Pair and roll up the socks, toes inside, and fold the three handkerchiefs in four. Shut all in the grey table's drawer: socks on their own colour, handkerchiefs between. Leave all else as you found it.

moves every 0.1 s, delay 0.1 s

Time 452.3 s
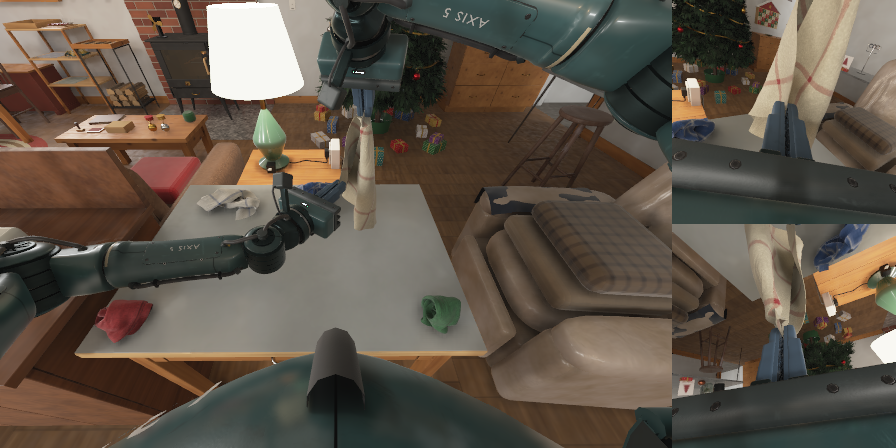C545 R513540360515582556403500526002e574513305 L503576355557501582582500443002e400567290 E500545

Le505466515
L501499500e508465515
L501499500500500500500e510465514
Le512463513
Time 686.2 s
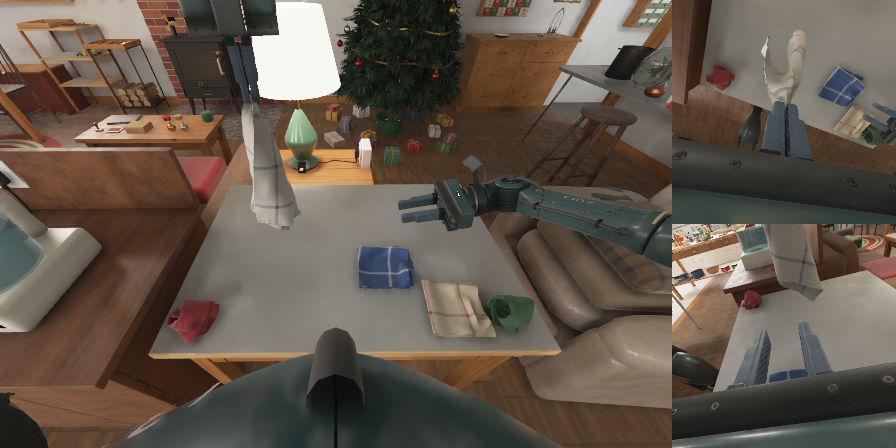C545 R535588348402521500500500600032e616553282 L467534352500600500598500518002e421498295 E500545

hold
hold
hold
hold
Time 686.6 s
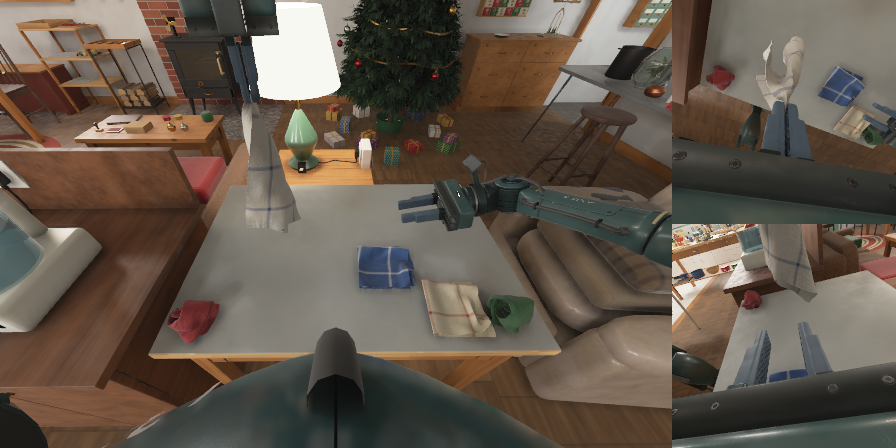C545 R535588348402521500500500600032e616553282 L467534352500600500598500518002e421498295 E500545

hold
hold
hold
hold
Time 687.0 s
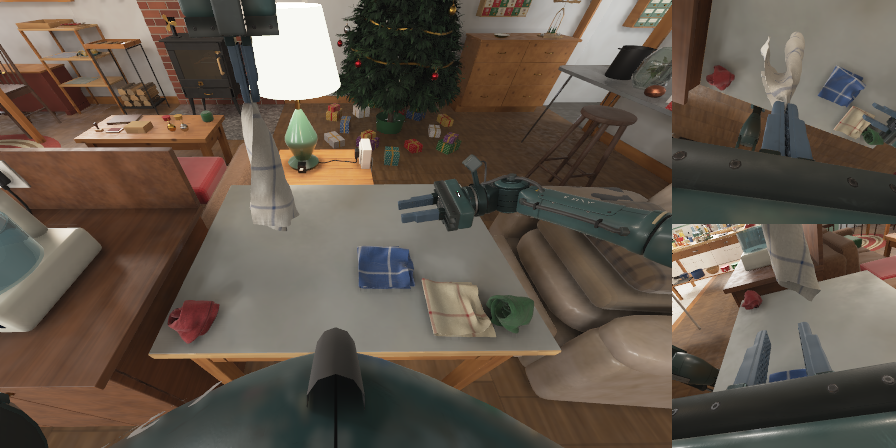C545 R535588348402521500500500600032e616553282 L467534352500600500598500518002e421498295 E500545

hold
hold
hold
hold
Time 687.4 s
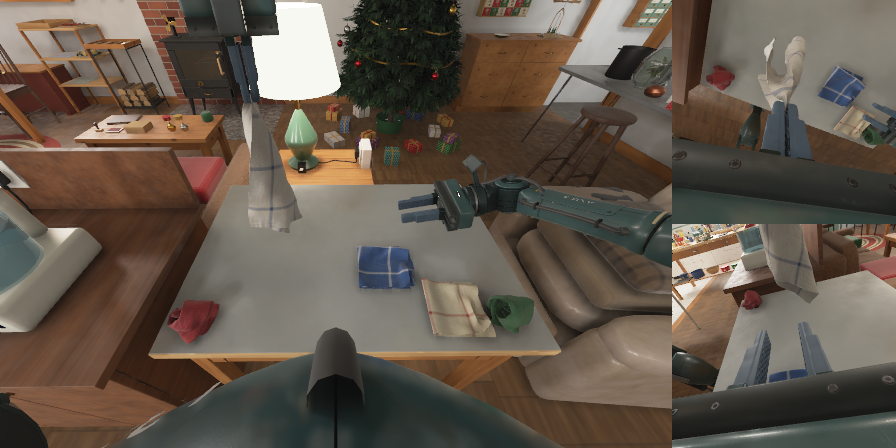C545 R535588348402521500500500600032e616553282 L467534352500600500598500518002e421498295 E500545

hold
hold
hold
hold
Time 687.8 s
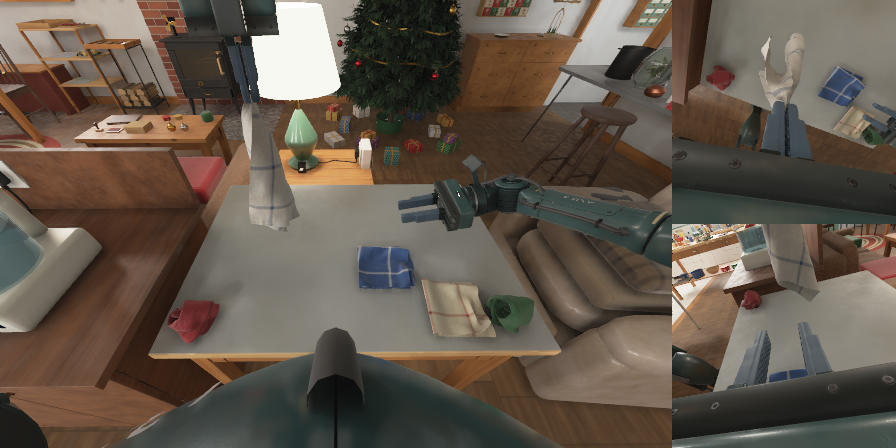C545 R535588348402521500500500600032e616553282 L467534352500600500598500518002e421498295 E500545

hold
hold
hold
hold
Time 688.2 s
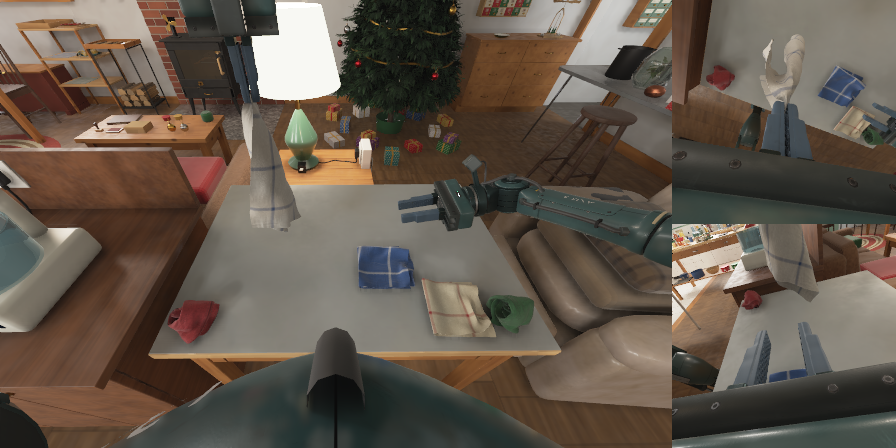C545 R535588348402521500500500600032e616553282 L467534352500600500598500518002e421498295 E500545

hold
hold
hold
hold
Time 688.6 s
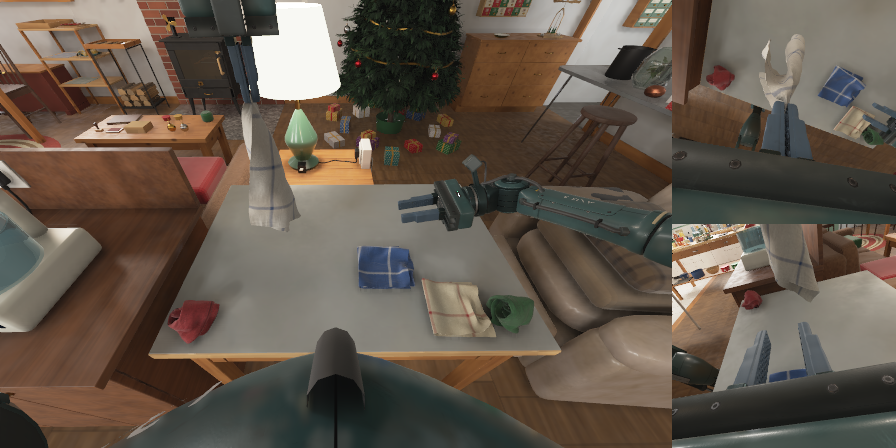C545 R535588348402521500500500600032e616553282 L467534352500600500598500518002e421498295 E500545

hold
hold
hold
hold
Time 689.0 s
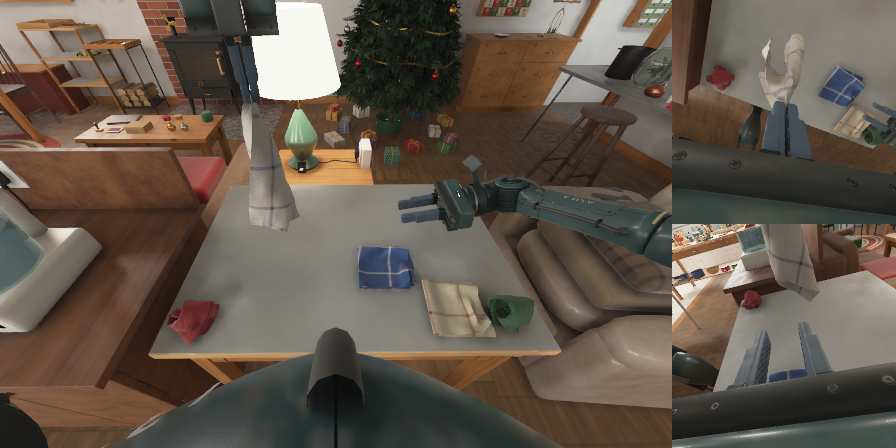C545 R535588348402521500500500600032e616553282 L467534352500600500598500518002e421498295 E500545

hold
hold
hold
R497500500 L500500499500504500500
R494500501 L500500498500507500500
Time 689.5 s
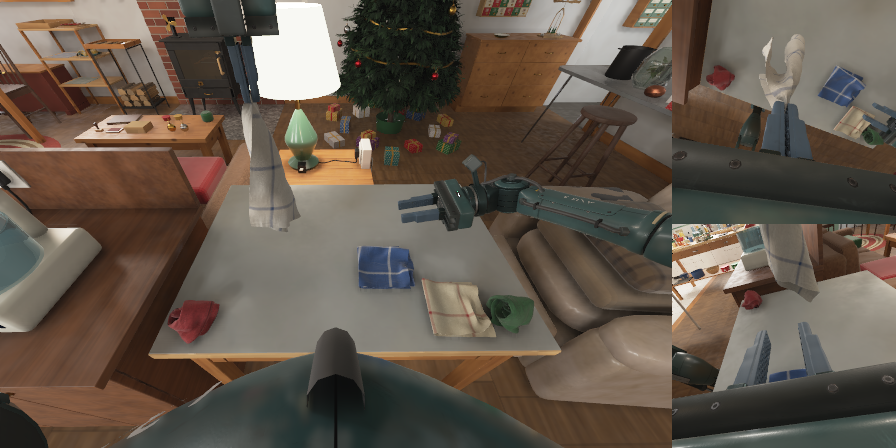C545 R535588348402521500500500600032e616553282 L467534352500600500598500518002e421498295 E500545

R491500501 L500500498500509500500
R491500502500500501500 L501500498500510500500
R490499502 L501500497500511500500
R490499502 L500500497500512500500
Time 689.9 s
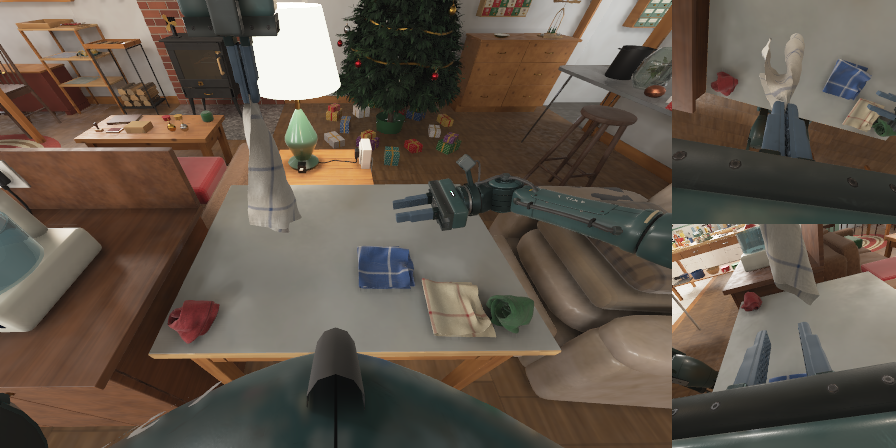C545 R531588348402521500500500600032e614553284 L467534351500600500600500506002e420498295 E500545

R488499502 L500500497500514499500
R487499502 L500500497500514499500
R487500502 L501500497500515500500
R487500502 L501500496500515500500
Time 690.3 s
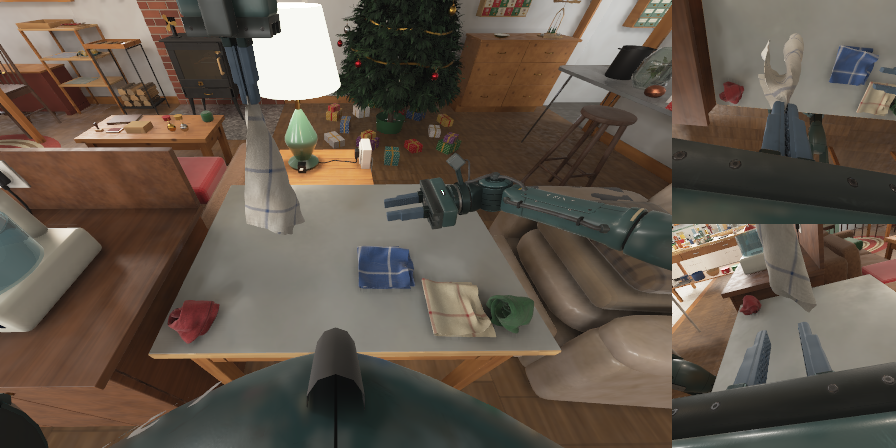C545 R526588349402520500500500600032e612554286 L467534349500600500599500486002e419499295 E500545

R486500503500500501500 L501500496500516500500
R486499503 L500500496500516500500
R486499502 L500500496500516500500
R486500502 L500500496500517500500
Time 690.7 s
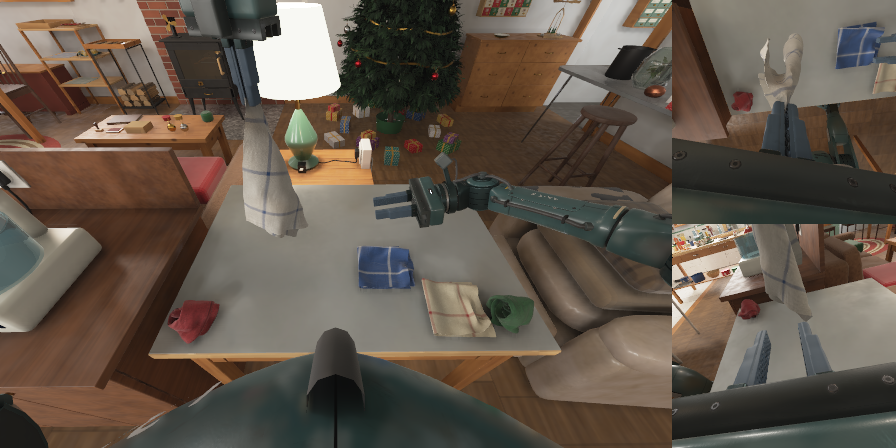C545 R520587351402519500500500600032e609555289 L468534347500600500592500460002e417500295 E500545

R485500503 L500500496500517500500
R485500503 L501500496500517500500e499499499
R486500503500500501500 L501500496500516500500e500498499
R486500502 L501499496500516500500
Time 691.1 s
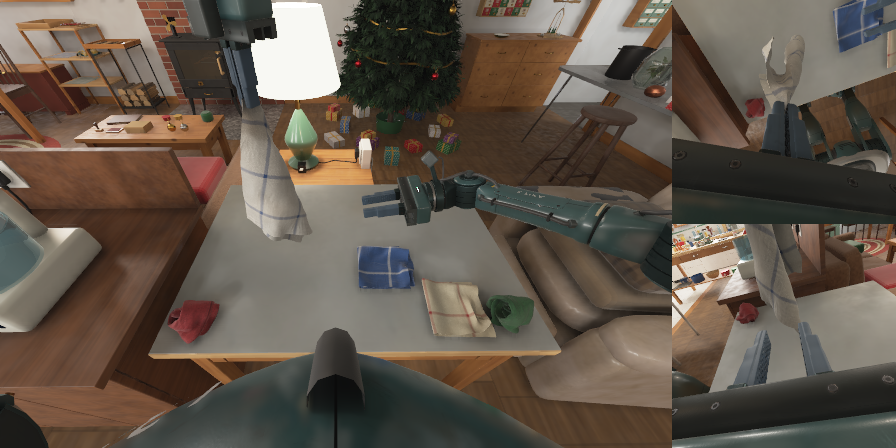C545 R514587352402519500499500600032e606556291 L468534346500600500580500440002e417500295 E500545

R486500502e492498507 L500500497500516500500
R486499502 L500500497500516500500
R487499503 L500500496500515500500
R488500502 L501500496500514500500
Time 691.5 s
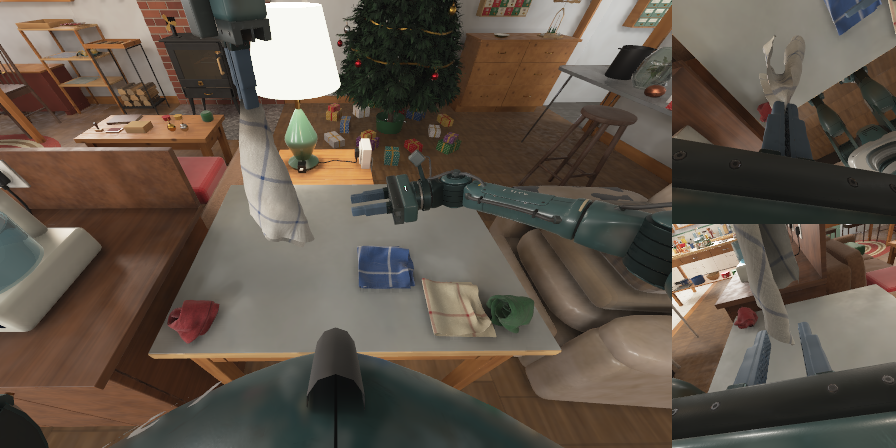C545 R508587353402518499499500600032e603556293 L468533344500600500563500422002e416500295 E500545

R488500502 L501500497500514500500
R489499502500500501500 L500500497500513500500
R490499502 L500500497500512500500e499496497
R491500502 L500500498500511500500e500492495
